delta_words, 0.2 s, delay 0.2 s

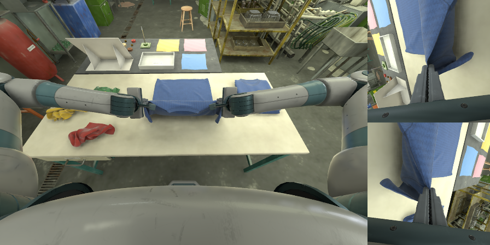R 196 510 457, -1 71 70, -1 -70 71, 2. L -210 509 453, -1 71 70, 1 70 -71, 2. Base. Head 0 58. Camera 1559, 0 85 53, 100 0 0

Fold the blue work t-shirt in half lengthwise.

R down 48 near 52 tipnear 3 close 2 L right 1 down 49 near 52 tipnear 3 close 2 B500500500
